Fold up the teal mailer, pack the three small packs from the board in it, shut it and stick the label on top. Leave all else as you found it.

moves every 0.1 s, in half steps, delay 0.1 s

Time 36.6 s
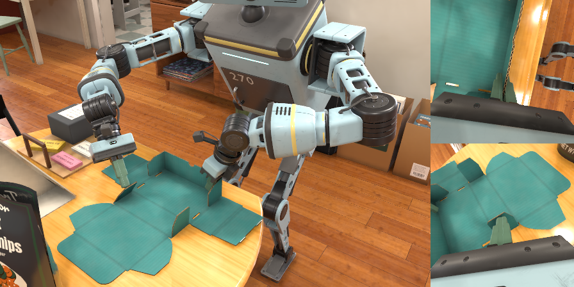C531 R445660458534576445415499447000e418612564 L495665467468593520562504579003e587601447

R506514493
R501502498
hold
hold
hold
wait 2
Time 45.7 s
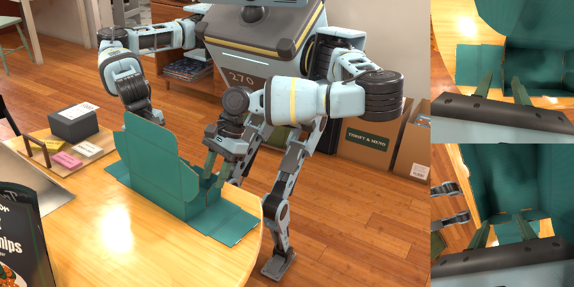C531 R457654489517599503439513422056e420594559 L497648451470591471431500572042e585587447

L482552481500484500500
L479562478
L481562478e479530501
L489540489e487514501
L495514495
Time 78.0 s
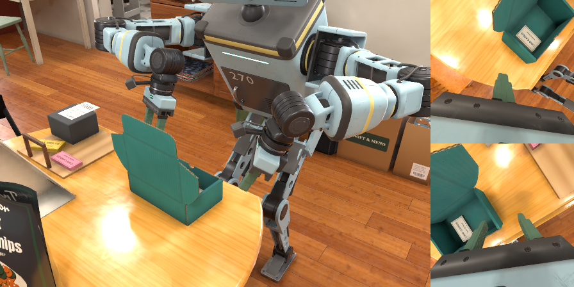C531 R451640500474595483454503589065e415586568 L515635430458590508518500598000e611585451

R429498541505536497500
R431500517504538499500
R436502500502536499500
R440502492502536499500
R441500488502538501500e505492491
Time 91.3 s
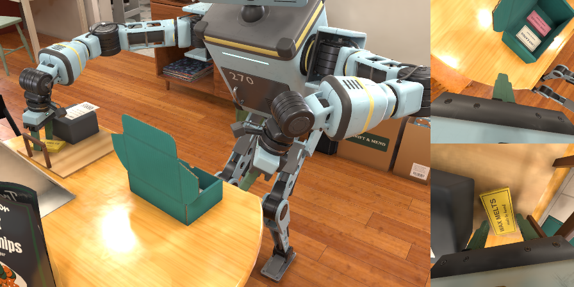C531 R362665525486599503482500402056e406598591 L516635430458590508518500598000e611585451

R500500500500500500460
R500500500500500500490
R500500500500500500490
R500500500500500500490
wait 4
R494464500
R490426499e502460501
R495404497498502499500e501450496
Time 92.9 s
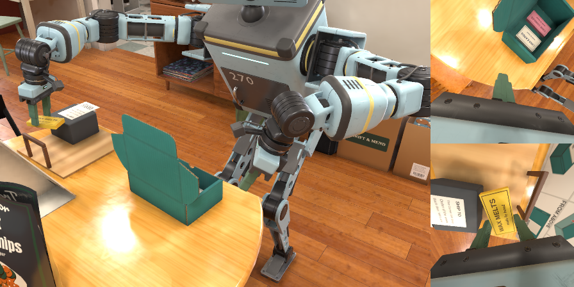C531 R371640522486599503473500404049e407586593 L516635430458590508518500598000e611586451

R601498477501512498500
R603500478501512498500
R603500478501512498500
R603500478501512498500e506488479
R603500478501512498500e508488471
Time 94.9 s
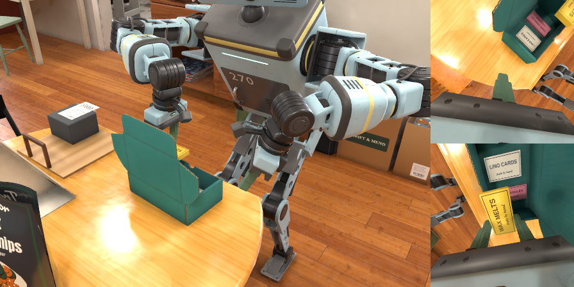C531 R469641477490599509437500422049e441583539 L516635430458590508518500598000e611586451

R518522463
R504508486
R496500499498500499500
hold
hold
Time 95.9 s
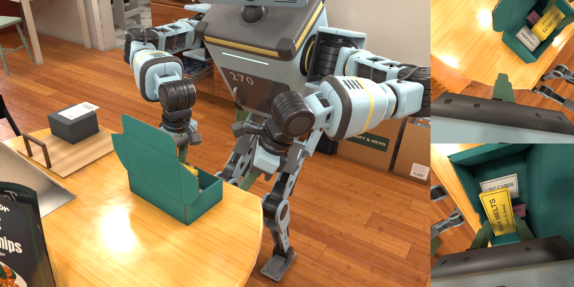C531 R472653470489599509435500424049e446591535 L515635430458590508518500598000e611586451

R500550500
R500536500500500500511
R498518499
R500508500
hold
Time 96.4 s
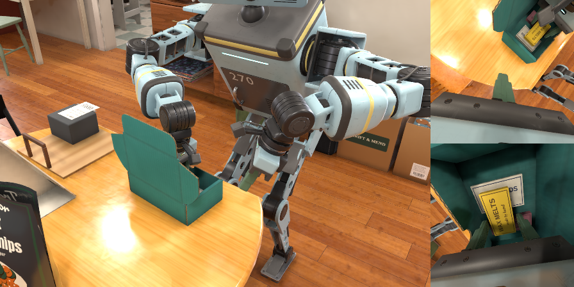C531 R472663470489599509435500424060e446596535 L516635430458590508518500598000e611586451

hold
hold
R499454502
R497410505
R490394516498500499500
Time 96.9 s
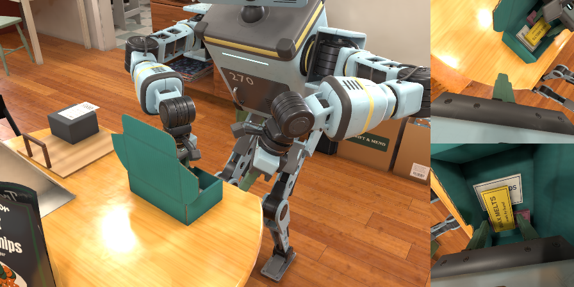C531 R472654471489599508435499424060e445590536 L515635430458590508518500598000e611586451

R482404528499500498500 L498496499499502498512
R469420548499500496500 L482478499496512491500
R460434564497500495500e436454562 L467458501492522483519
R452442572495500495500e432464571 L458448501491526479500
R447442567496500493492e437474572 L458446501491526479511
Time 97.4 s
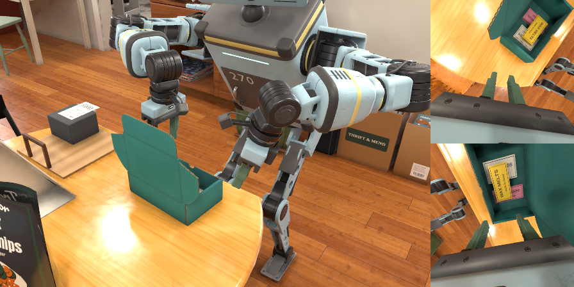C531 R463632484492600505435499424060e431578550 L510628430469595509531502595024e599580449

R437442543496500493500e453480562 L461450500492526477500
R426438513495500495485e471478546 L457448497489528478505
R421446487496500493500 L450462495489528478500
R420454466495500495496 L442474493489528480500
R427476441497500497500 L435488489491528481500
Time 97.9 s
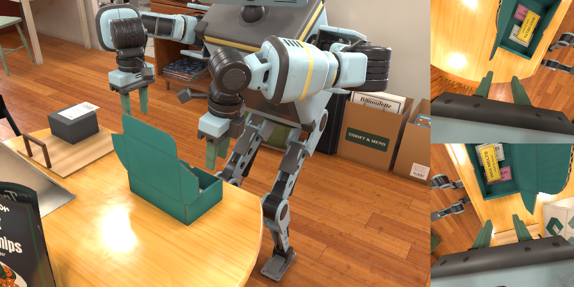C531 R443617486499600501435500424040e424574560 L497616429491600504555501584040e573571452

R443496425499500498500 L435496487490526483500
R468506448 L459502491492516490500
R491504481
L502498501
R502500501498500501500
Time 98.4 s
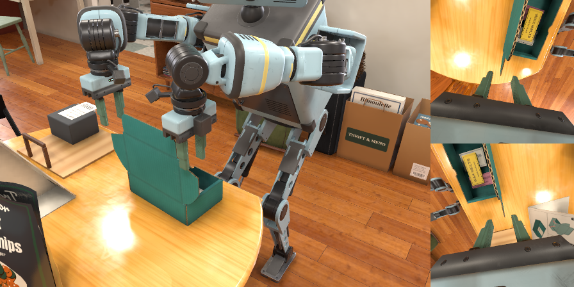C531 R435617476500600500435500424040e430575551 L488615427500600500565500576040e557571457

hold
hold
hold
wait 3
L499498502
hold
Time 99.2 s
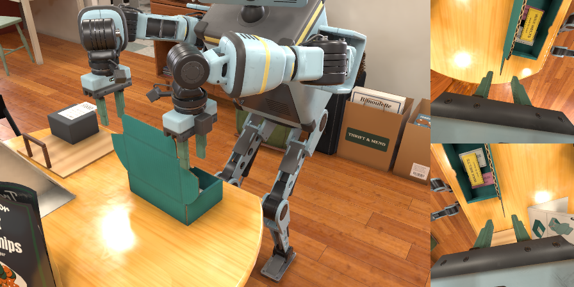C531 R435617476500600500435500424040e430575552 L488615427500600500565500576040e558571457

hold
hold
R497526497502502499495 L499526498502498499495
R493552494505502495490 L497552497503498497490
R495562497 L497562497
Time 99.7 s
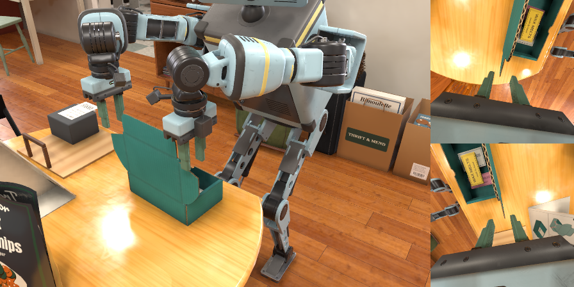C531 R435623475502600502435502424030e430578551 L488620427501600501564498577030e557574456

R498552499 L500552500
R499530502 L502530501
hold
hold
R500500500500500500470 L499500502500500500470
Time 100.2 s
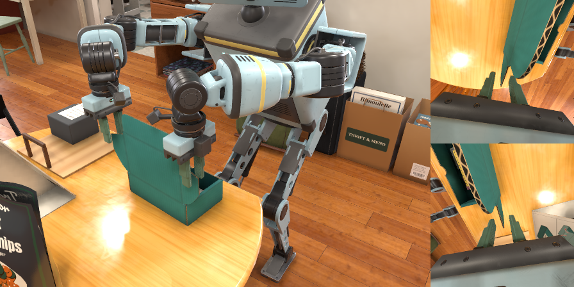C531 R435630475502600502435503424030e428582551 L488627427501600501564498577030e557577455

hold
hold
hold
hold
hold
R507500506497516503500 L505500505499484502500
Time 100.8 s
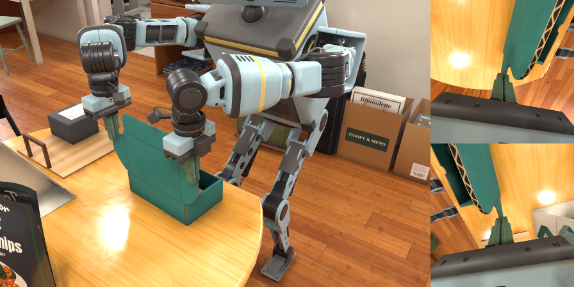C531 R435630475502600502435503424002e428582551 L487627427501600501564499577002e558577455

R513500512495532505500 L509500513497468503500
R515500512495536505500 L512500516495462505500
R516500510493536504500 L510500515497462503500
R516502510493536504500 L508500517497462503500
R514502510493538502500e489490518 L507502519497462503500
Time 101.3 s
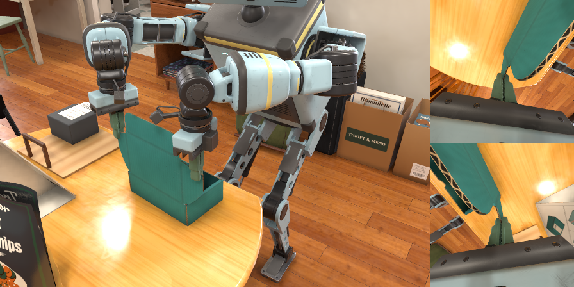C531 R438630478498600497416497446002e424580556 L490628430497600497539504592002e565575453

R516502508493538502500e493490513 L507502519497462505500
R516502508493538502500e492492514 L508502517497462505500
R517504507491538502500e493494513 L506502516497464505500
R515504506491536502500e495494509 L504502518498464506500e512484501
R515504504492536500500e496494507 L504504518498462506500e514486502
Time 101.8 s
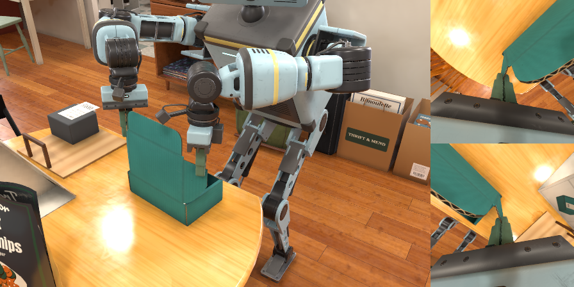C531 R442631481493599492403492479002e423578559 L491628435493599492505509599002e571572452

R515504504492538500500 L504504518498462506500
R516504502492538500500 L502504517498462506500
R516504502490538499500 L500504516498462506500
R516504502490538499500 L500504516498464508500
R516504500490536499500 L500506516500464508500
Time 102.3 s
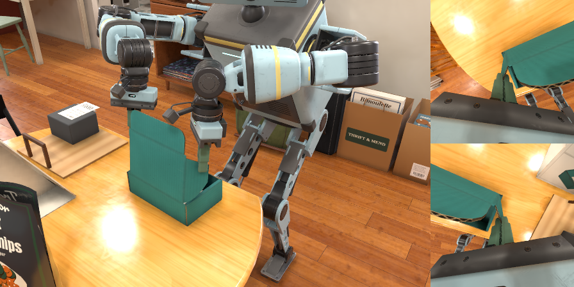C531 R447631482489599487401491514002e422577560 L492629440489598487469509595002e574570452

R515506500490536499500 L498506514500462508500
R515506498490536497500 L498504514500462508500
R515506498488538497500 L498506514500464508500
R515506498488538499500 L496506514499464510500e501488504
R515506500486536498500 L496506514499464512500
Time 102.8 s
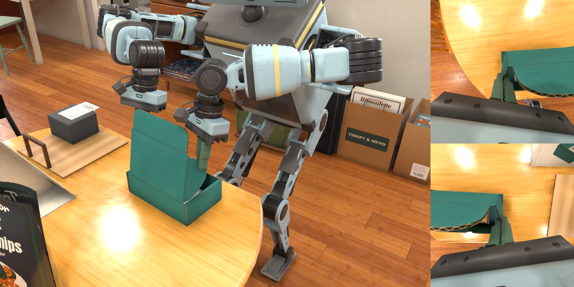C531 R451633481484597482412495547002e423576559 L491630444485597482439505579002e575568453

R515508500486534498500 L496508514498464514500
R515510500481532501500 L498510514496466515500
R514514504478528505500 L503514513491470518500
R514518508477520510500 L507520514484480521500
R513524512473512518500 L511524513477488523500
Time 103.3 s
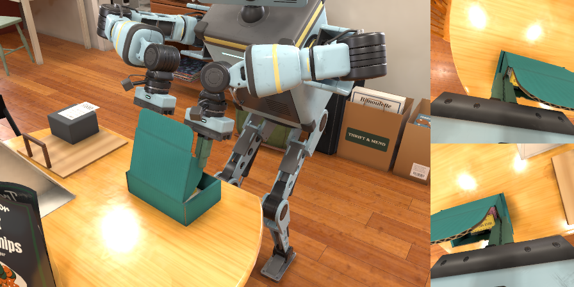C531 R455635481475592471428503570002e423576560 L490633448475592471419497559002e578567453

R510528515472506521500e499496502 L513528512473494524500
R509530515473502524500 L514530510471498523500
R507530514475502524500 L513530506471498523500
R505532514476502527500 L512532503471500523500
R501532511476500527500 L510532503470500521500
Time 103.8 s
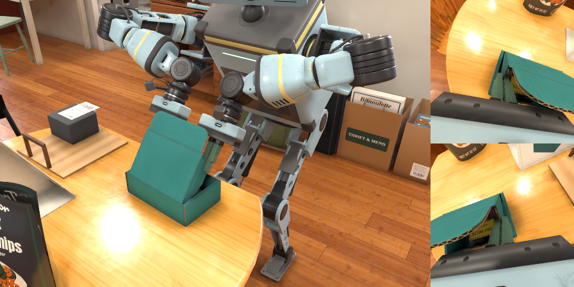C531 R459642485456573448429507570002e425577557 L493640452457574448419493559002e581572451

R501530511477498525500 L510528503472500519524e484540492
R500520508486500515500 L508518502482500512500e489526495
L501506502493500504500e494506498
hold
hold
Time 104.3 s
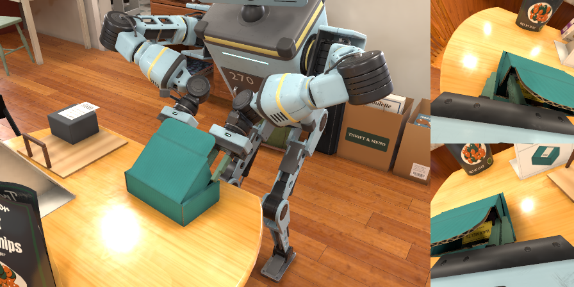C531 R459647486447559438427506568002e426581553 L494645453448559438421494560026e579577450

L500500500
R500502500500500500500
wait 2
L521476522
L538456543
L536460536e519472505
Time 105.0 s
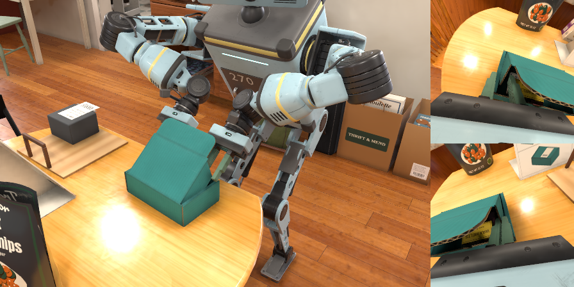C531 R459647486447558438427506568002e426581553 L497641456449559438420495560026e581574450

L527478515501502498500e524484502
L525490490503512495500e563500498
L528494472505524489497e602518496
L532492465506530485500e615522504
L530490466506532485497e607520512
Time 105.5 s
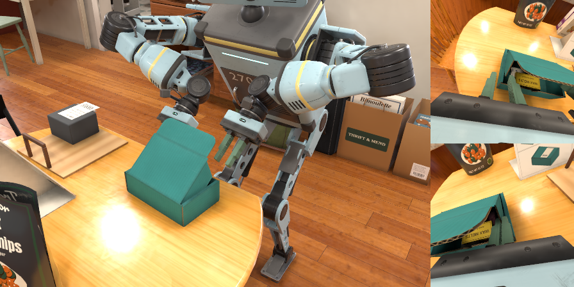C531 R459647486447558438427506568002e427581553 L505637456445564446428497569023e600575451

L524482471508532486500e590510518
L518472478508530484495e566504517
R500500500 L510456486510528480500e538498512
L502442494512526478494e511494507
L489432503514522477500e480486499
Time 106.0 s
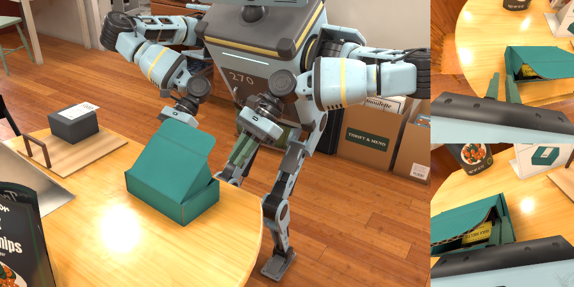C531 R459647486447559439427506568002e427581553 L510628450444576467449501586008e616576454

L475432516514516477500e453478492
R500500500500500500500 L455448538511502482500e422466490
L436468553506490487493
L428478560503482490500e388470495
L429484558504480493500
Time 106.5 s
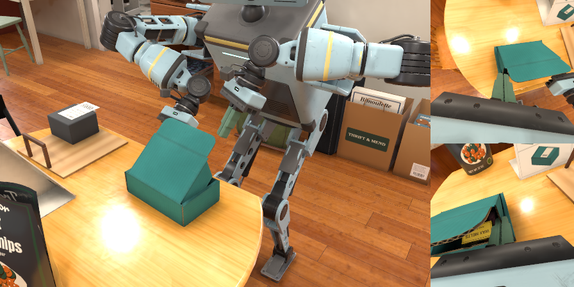C531 R459647486447559439427506568002e427581553 L499614458456587476452500588000e594568452

L443506551503480497500
L460528543501480498500
L479544532500482500500
L492546523500484500500
L499532512
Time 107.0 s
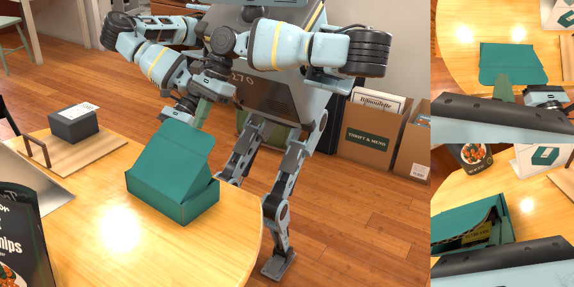C531 R459647486447559439427506568002e427581553 L487620470463588471437500578000e575566454

hold
L500502500500500500500
hold
R500500500500500500524
hold
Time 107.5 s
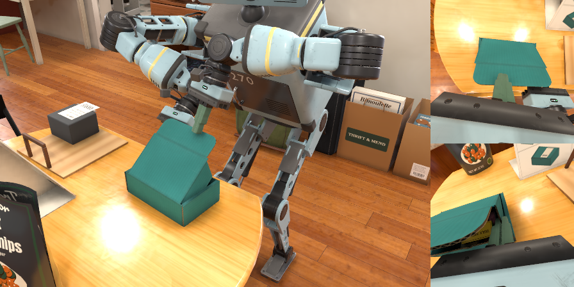C531 R459647486447558439427506568011e427581553 L487622471464588470435500576000e575567453

hold
hold
R503498503
R519478522
R535460540e508470500
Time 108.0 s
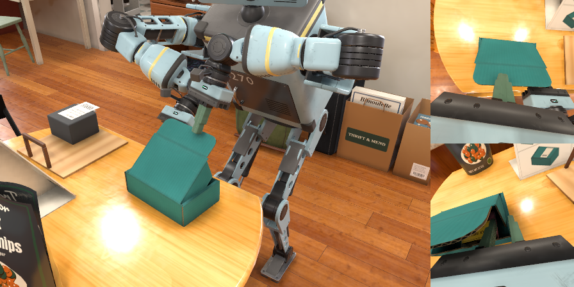C531 R461645488447559439427506568026e427580553 L487622471464588470435500576000e575567453

R531464539
R509478529502498501503
R470486535509490496500
R436492545516480494507e432474608
R423492542520476489500e435476630
